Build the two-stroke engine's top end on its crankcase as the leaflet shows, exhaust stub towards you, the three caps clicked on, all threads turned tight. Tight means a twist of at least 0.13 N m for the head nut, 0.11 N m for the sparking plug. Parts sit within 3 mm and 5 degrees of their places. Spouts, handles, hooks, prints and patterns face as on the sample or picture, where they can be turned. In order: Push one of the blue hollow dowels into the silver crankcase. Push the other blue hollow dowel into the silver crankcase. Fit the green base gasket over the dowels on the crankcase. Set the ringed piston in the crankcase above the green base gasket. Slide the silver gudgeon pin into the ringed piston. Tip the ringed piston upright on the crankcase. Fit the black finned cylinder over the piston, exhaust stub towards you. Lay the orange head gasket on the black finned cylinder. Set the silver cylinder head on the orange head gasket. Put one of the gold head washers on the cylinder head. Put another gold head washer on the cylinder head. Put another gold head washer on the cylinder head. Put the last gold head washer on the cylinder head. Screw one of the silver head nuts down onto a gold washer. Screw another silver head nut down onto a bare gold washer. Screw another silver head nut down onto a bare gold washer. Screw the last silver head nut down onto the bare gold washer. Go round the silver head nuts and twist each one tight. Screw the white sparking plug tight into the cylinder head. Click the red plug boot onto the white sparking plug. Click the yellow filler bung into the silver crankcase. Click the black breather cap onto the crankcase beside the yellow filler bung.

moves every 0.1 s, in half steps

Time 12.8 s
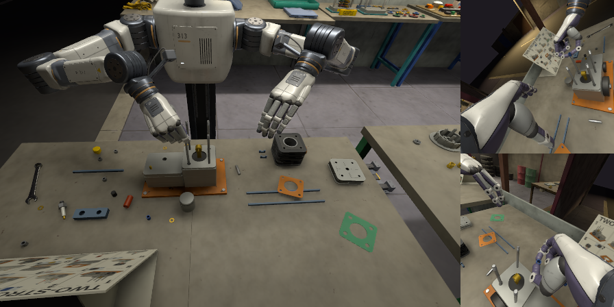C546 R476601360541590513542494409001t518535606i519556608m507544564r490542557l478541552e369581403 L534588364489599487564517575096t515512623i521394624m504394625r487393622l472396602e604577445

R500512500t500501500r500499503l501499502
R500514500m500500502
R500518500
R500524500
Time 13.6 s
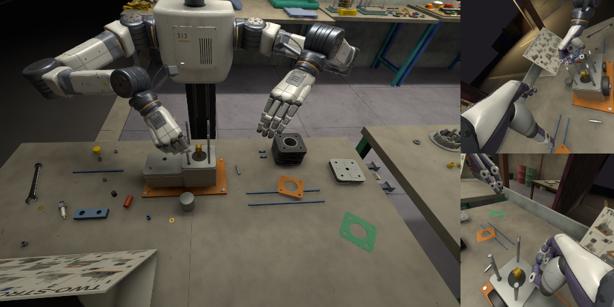C546 R476612360541590513542495409000t519535606i519555608m507544567r490541560l479540554e368586404 L534588364489599487564517575096t515512623i521394624m504394625r487393622l472396602e604577445

R498552500i501496499m500500499r500501499l500500499
R500552500t500503499i501496498m500500498r500501498l500501499
R500552502t499502499
R500542500t499502499l500501499
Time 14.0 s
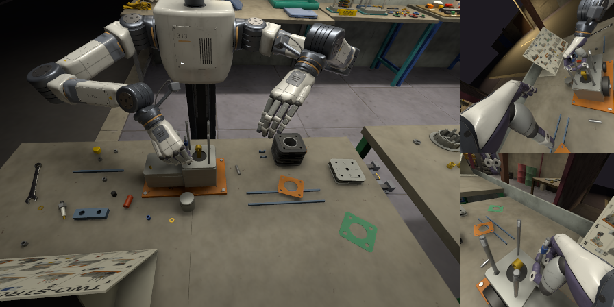C546 R476623360541590513542494409000t518537605i519554607m507544566r490542558l478541553e368591405 L534588364489599487564517575096t515512623i521394624m504394625r487393622l472396602e604577445

R498532500m500500499r500501499
R498518500l500500499
R498508500m500500499r500500499
Rr500500499
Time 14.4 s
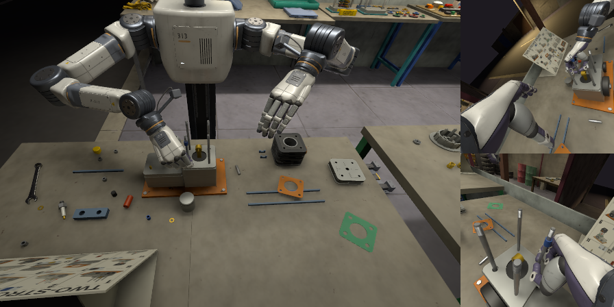C546 R476627360541590513542494409000t518536605i519554607m507544565r490543557l478541552e368593406 L534588364489599487564517575096t515512623i521394624m504394625r487393622l472396602e604577445

hold
Rt500502500i500497499
Rt500501500i500499500
Rt500499500i500501500
Rt500496500i500503500
Rt500494500i500505499
Rt500492501i499511500m500499505r500500502l500500502
